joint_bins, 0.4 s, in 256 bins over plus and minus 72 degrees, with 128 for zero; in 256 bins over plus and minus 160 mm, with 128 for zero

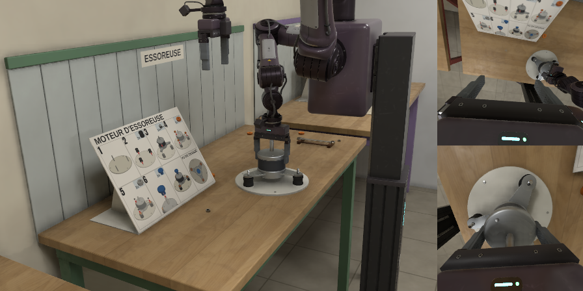R joints 99 1 -114 119 -65 -4 120, 272 26 88, 0 0 -100, 100 -8 0, 98. L joints 10 147 19 120 -76 62 133, 343 296 452, 0 0 -100, 0 -100 0, 110. Torso joints 796. Base. Camera -227 1443 619, 42 -85 -31, -90 -44 -3

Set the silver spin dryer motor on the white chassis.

127 127 127 127 128 127 128 205 128 128 128 128 128 128 128 255 128 128 128 128
